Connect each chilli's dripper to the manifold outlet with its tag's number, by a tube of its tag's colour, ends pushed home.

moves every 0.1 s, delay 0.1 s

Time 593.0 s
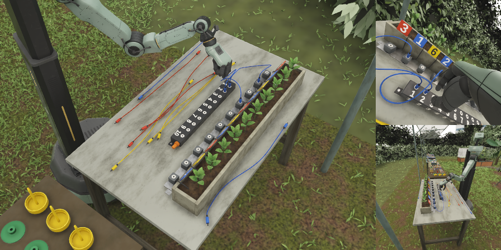C551 R538837605493599489580499440007t519537648i521575650m507553589r487549580e434811627

R492505529486473507500
R491505529486473505500
R490504529486473504500
R489505529486473502500
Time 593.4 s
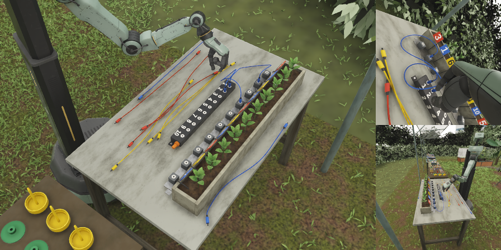C551 R535839617493593463598499478007t519537648i521575650m507553589r487549580e427816633

R489505528486472500500
R488505527487472499500
R488505527488472498500
R488506526489472497500
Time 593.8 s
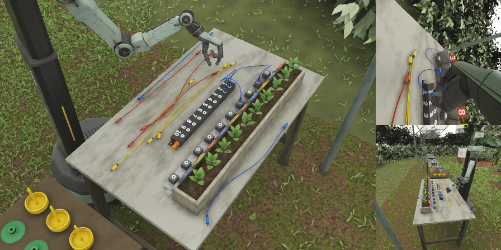C551 R531840629513583445598498521007t519537648i521575650m507553589r487549580e414824635

R487506525489471496500
R487505524491471494500
R487505524493471494500
R487506522494471494500
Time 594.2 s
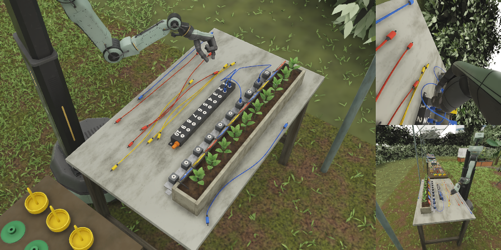C551 R526842642548570447575499566007t519537648i521575650m507553589r487549580e399830633

R489505520495472494500
R490505519497473494500
R490505518498474494500
R491505516498474495500
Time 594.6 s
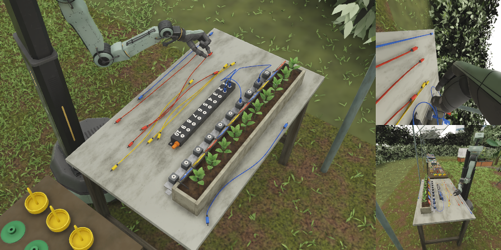C551 R522844652572561468542498591007t519537648i521575650m507553589r487549580e390832629

R492504516499474496500
R493504516500474496500
R492505517501473496500
R492505519501470496500
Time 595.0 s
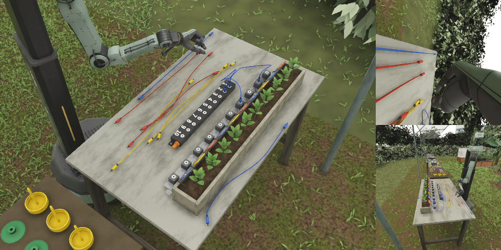C551 R518846661584555499502498600007t519537648i521575650m507553589r487549580e390832627

R493505519501469497500
R494506519501468498500
R495508518502468499500
R496510518502468500500
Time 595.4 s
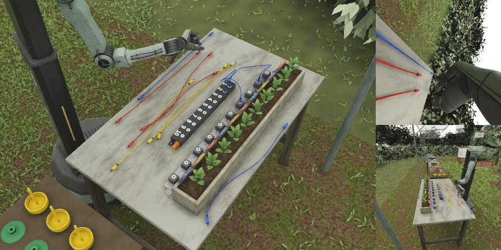C551 R515848672577550539456498590007t519537648i521575650m507553589r487549580e402829625

R497514516501471500500
R498518513500475501500
R498521509500482502500
R499522504500491501500
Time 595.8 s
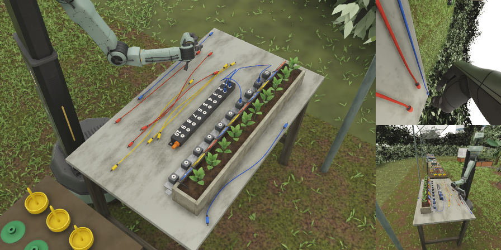C551 R513856679558549565426498568007t519537648i521575650m507553589r487549580e418822625

R499518501
R500508500
hold
hold
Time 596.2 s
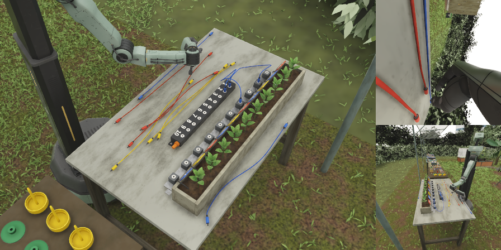C551 R513861679556550566425497566007t519537648i521575650m507553589r487549580e420821625

R500507499
R499513499
R499514499
R500514499
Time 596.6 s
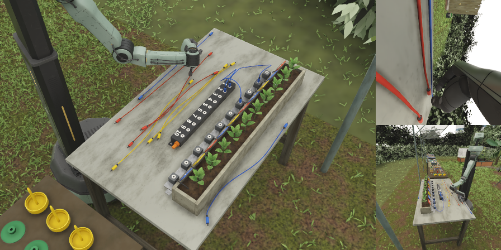C551 R512864679556550566425497566007t519537648i521575650m507553589r487549580e420821624

R500512499
R500510500t500501500i500499500
R500506500
R500505500t501503499i501497499m500500499r500500499
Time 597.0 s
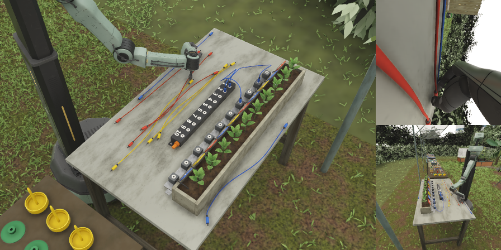C551 R512869679556549566425497566007t519538648i521575650m507553589r487549580e421820624

R500505501499500501500t501507499i501492498m501500496r500500497
Rt502509498i502490497r500500496
R500504500m500500496
R500503500t501505499i501490498m500500496r500500497
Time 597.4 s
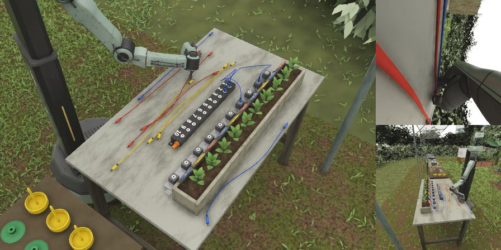C551 R512869679556549566425497566000t519544647i521574650m508553586r487549576e421820624

R500500500m500500496r500500497
R501497499m500500496r500500497
R501492500t500506499i501491498m500500496r500501497
R500486500t500504499i501495499m500500496r500501497
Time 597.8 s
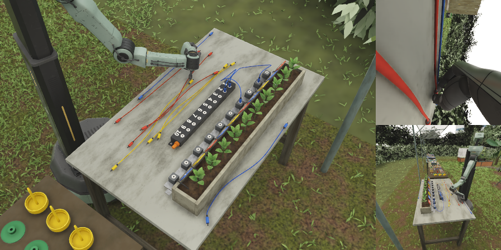C551 R513868679556550566425497566000t520544647i521571650m508553581r487549573e421820624

R499484500t500502500i500498500r500501497
R500483500m500500499r500501499
R500487500i500498499m500500501
R500494500t501504499i501496499m500500502r500500501
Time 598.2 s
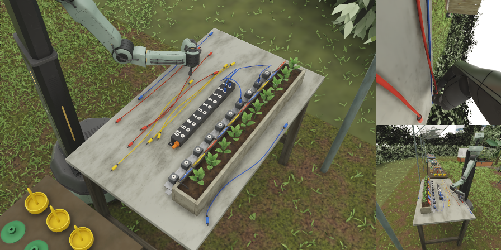C551 R512861679556550566425497566000t520543648i521571650m508553578r487550570e420821624

hold
hold
hold
R501493488500501500500t500505499i500495499m500500501r500500501
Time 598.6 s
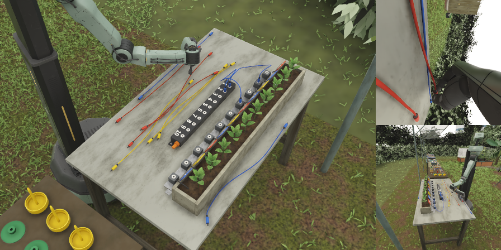C551 R512860679556550566425497566000t520543648i522571650m508553580r487550571e420821624

R501488477500503500500
R499489478500511500500i501494498m500500499r500501500
R498491484500520500500t500506498i501493497r500501498
R497492488499525500500t500508497i501491497m500501497
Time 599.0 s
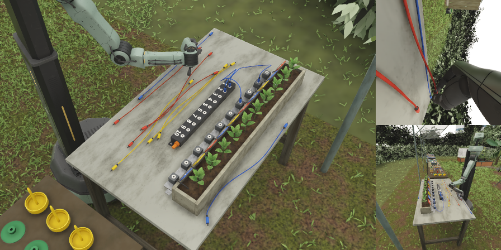C551 R513855669566551555437497578000t520544648i521571650m508553580r487551571e411825622

R497491489499529500500t500507498i501493498m500501497r500501497
R498491488499531500500t500508498i501492498
R499491488499531501500t501509497i502490497
R499491489499530501500t501511497i502489497m500500499
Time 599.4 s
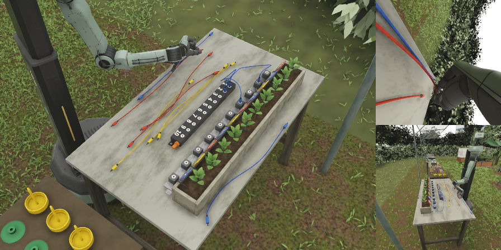C551 R513852663582553524472499596000t519544648i521571650m508554577r486552568e391832625

R500492489499528501500t501512496i502488496
R501492490500527502500
R502493491500525502500
R502494491500523502500r500500499
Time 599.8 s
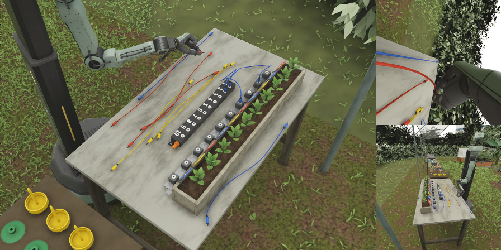C551 R513848657582556489514499599000t519545648i522570650m508554576r486552568e381834627

R502495491500522503500
R503494490500523503500
R504494490501523503500
R504494489502524504500
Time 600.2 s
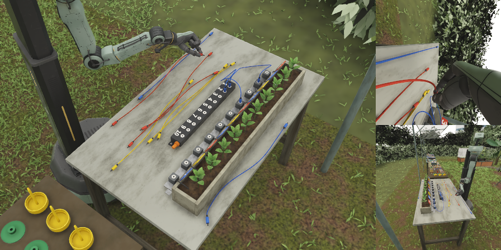C551 R514846651571559462547500588000t519545648i521570650m508554576r486552567e382834629

R505495488502525505500
R506494487503527504500
R507494485504529505500
R507495483505530505500
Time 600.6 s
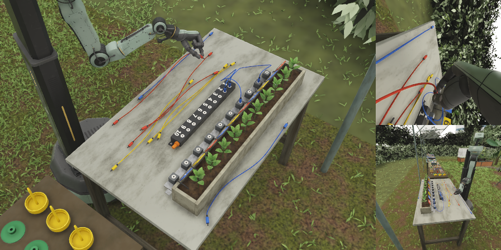C551 R515844644548566442578500563000t519545648i521570650m508554576r487552567e391832633

R508495482506531505500
R508496482508531504500
R508496481509530503500
R508497479509530503500
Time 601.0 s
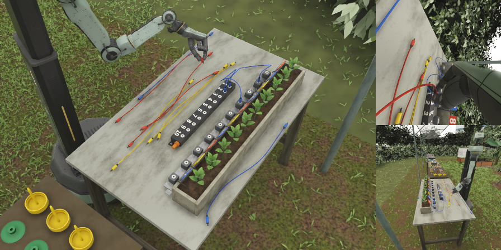C551 R517842634510576436599500516000t519545648i521570650m508554576r487552567e406827638

R508498479510530502500
R508498478510529501500
R507498477511529499500
R506498478511529497500t503511496
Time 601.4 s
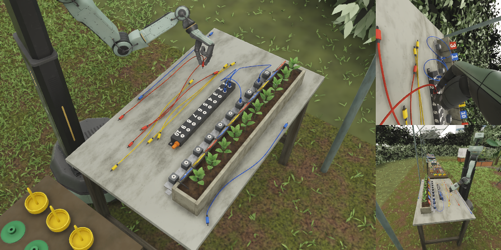C551 R519841625483586451596502471000t519545648i521570650m508554576r486552567e421819639

R506498478511528496500
R505498477511528494500
R504499477510528493500t502511497i502489497
R504499477510528492500t501510497i501491497
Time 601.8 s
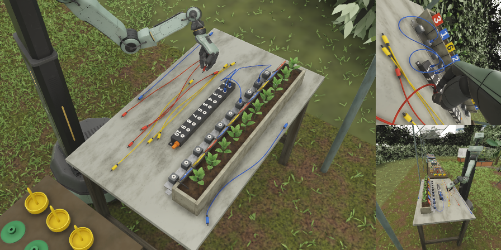C551 R521841617475593473578503437000t520545648i522570650m508554576r487552567e430813635

R504499477509528490500t501509497
R503499477508527488500t501511497i501489497
R503499479507527487500i502488496
R503500480506527487500i502489497
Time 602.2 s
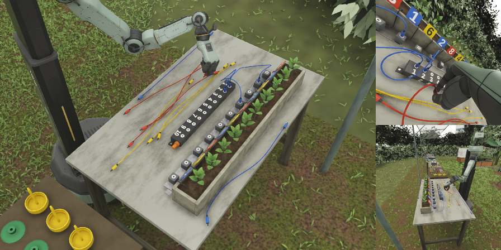C551 R523841607486599498540504409000t520545648i521571650m508554576r487552567e434811629

R503501481505527486500i502489496
R504500481503527485500t502512496i502488496
R506500483502526484500
R507501484500526483500
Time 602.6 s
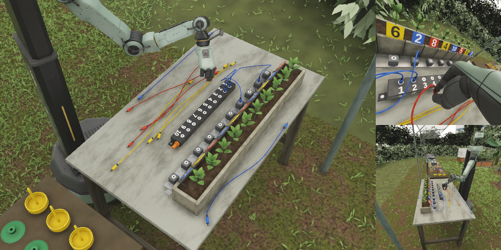C551 R526841600507600505506505400000t520545648i522571650m508554576r487552567e434811626

R509503486498526483500t502511496
R511504489497526484500
R513504492495526484500
R514506494494525484500
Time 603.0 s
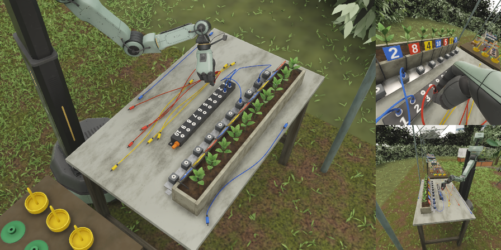C551 R532843593535593491463505407000t520545648i522570650m508554576r486552567e436809627

R514511495493523485500
R513517495494518488500
R508521497497510493500
R503519498
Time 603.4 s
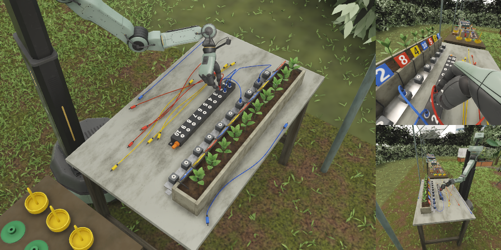C551 R538848590546585474442506419000t520545648i522570650m508554576r486552567e441804629

R500511499i502489497
Rt501509497i501490497
Rt501505498i500494498m500500499
Rt501504499i500495498m500500501r500500501
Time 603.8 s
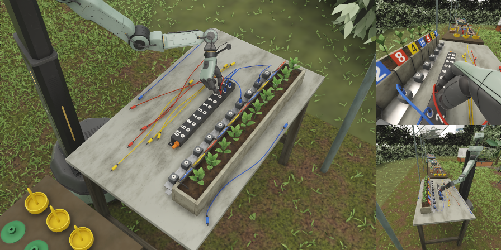C551 R538852590546585473441507420000t520545648i521571651m508554576r487552567e441804629

Rr500499502
Rm500499502
Rr500499502
hold
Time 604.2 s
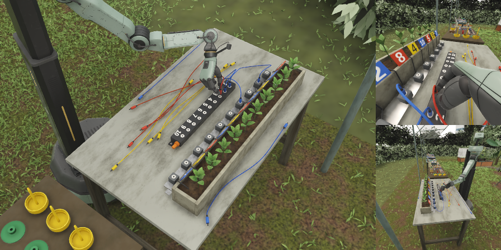C551 R538852590546585473441507420000t520544648i521571650m508553577r487551569e441804629

hold
hold
hold
hold
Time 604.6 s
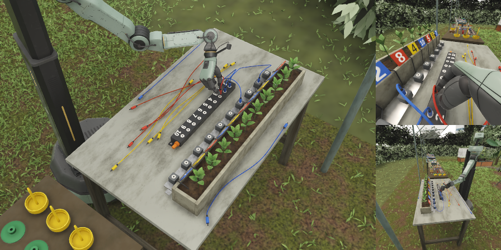C551 R538852590546585473441507420000t520544648i521571650m509553578r487550570e441804629

hold
hold
hold
hold
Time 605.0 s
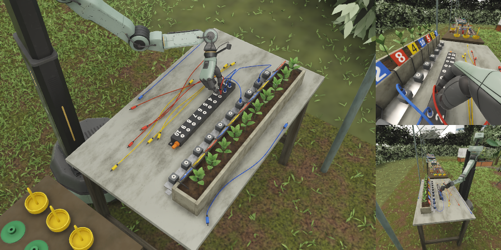C551 R538852590546585473441507420000t520544648i521571650m509553578r487550570e441804629

hold
hold
hold
hold
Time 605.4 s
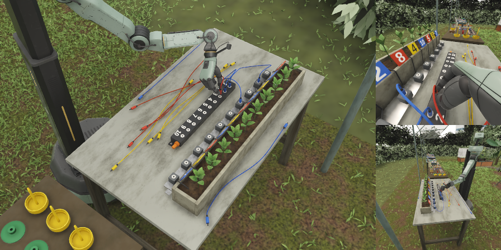C551 R538852590546585473441507420000t520544648i521571650m509553578r487550570e441804629

hold
hold
hold
hold
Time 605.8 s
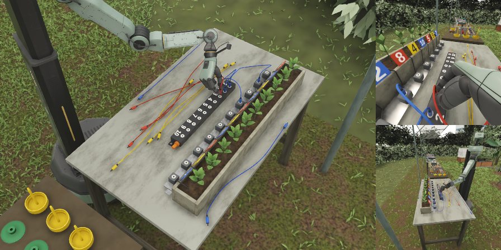C551 R538852590546585473441507420000t520544648i521571650m509553578r487550570e441804629

hold
R500501500
R500502500
R500503500
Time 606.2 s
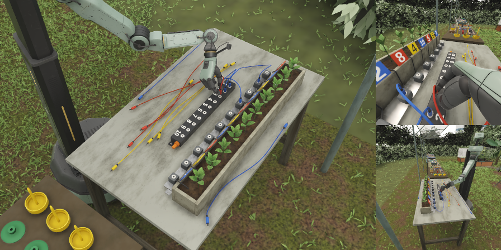C551 R538853590546585473441507420000t520544648i521571650m509553578r487550570e441804629

R500503500
R500503500
R500504500
R500504500
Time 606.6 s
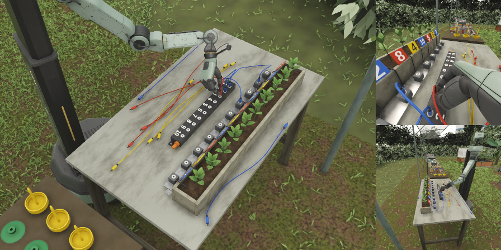C551 R538855590546585473441507420000t520544648i521571650m509553578r487550570e441804629

R500504500
hold
R500502500t501508498i501494499m500501500r500501499
Rt501509497i501492498m500501499r500501498
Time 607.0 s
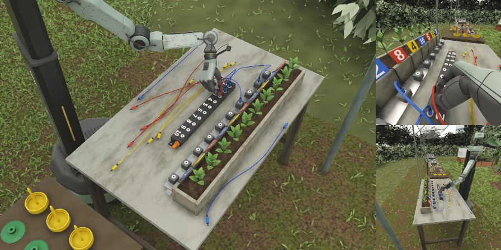C551 R538855590546585473441507420000t520544648i521571650m509553578r487551570e441804629

Rt501510497i501490497
Rt501511496i502488496m500500499
Rt501514495i502485495
R500504500t502517494i503482494
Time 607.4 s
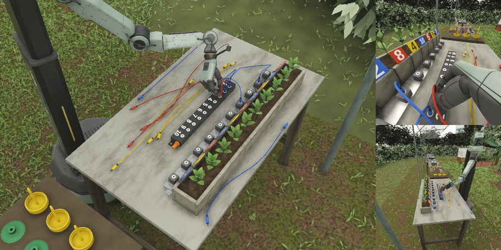C551 R538855590546585473441507420000t520545648i521571650m509554577r487551568e441804629

R500506500m500500499
R500507501
R500507501
R500506501
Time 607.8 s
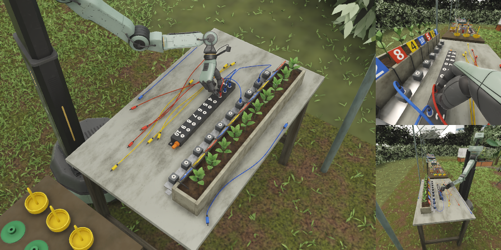C551 R538856590546584473441507420000t520546648i521570650m509554576r487551568e441804629

hold
hold
hold
R501502500
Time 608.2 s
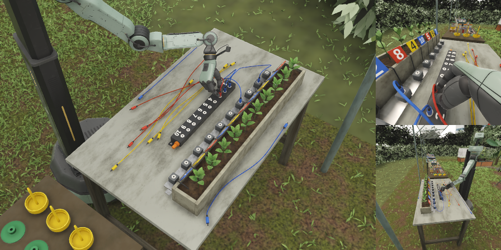C551 R538856590546584473441507420000t520546648i521570650m509554576r487551568e441804629

R501499500t501513496i502487496
Rt501504499i501495499
Rt501500500i500500499
Rt501499500i500500499
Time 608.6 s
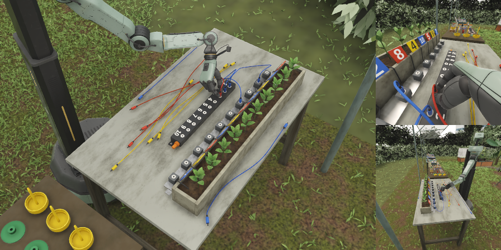C551 R538856590546585473441507420000t520544648i521572650m509554576r487551568e441804629

Rt500499500i500501500
Rt500499500
R500499500t500498500i500501500
R501495499499500502500
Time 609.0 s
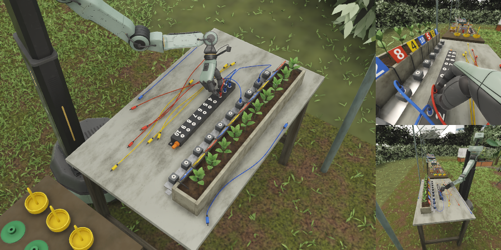C551 R538856590546585473441507420002t520542648i521573650m509554576r487551568e441804629

R502491499498500504500
R503489499498500504500
R502490499498500504500m500500502r500499502
R501493499t500499500r500498506
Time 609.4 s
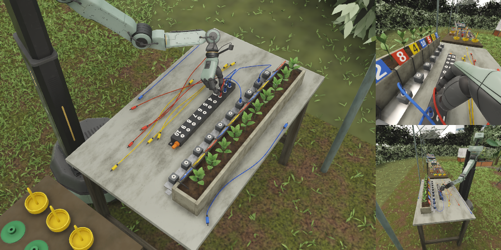C551 R539851589541587471441501419003t520542648i521573650m509554576r487551569e445800629

Rt500498500m500499508r500499506
Rm500499506r500499507
Rt499500501i500498500m499499511r500499507
Rt499503501i500495500
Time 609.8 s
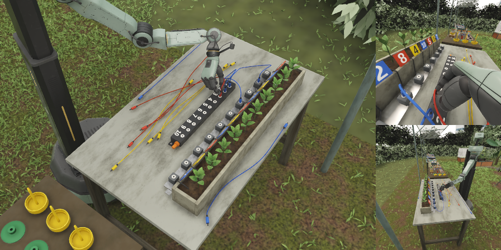C551 R539851589541587471441501419003t520540649i521573650m508552586r487549578e445800629

hold
Rt500502500i500498500
Rt501507498i501494498m500500499r500500499
Rt500502500i500498500m500501500r500499500
R500501500t500504499i500496499m500500499r500500499
